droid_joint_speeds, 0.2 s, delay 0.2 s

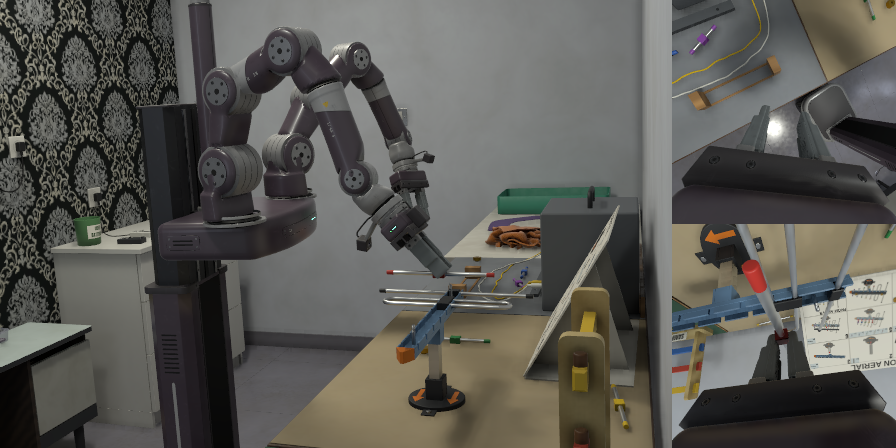R joints 15 7 47 106 -16 -22 8, 494 -279 221, 66 -7 -75, 10 99 0, 15. L joints 54 35 6 110 36 43 54, 340 422 211, 25 -34 -91, -67 -73 9, 40. Torso joints 746. Base. Camera 685 -1685 535, -26 95 -16, 97 25 -6

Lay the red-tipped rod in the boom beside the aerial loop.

[0.19, 0.21, -0.02, -0.12, -0.23, -0.09, 0.05, 1.00, 0.00, 0.00, 0.00, 0.00, 0.00, 0.00, -0.01, 0.58, 0.000, 0.000, 0.000, 0.00]
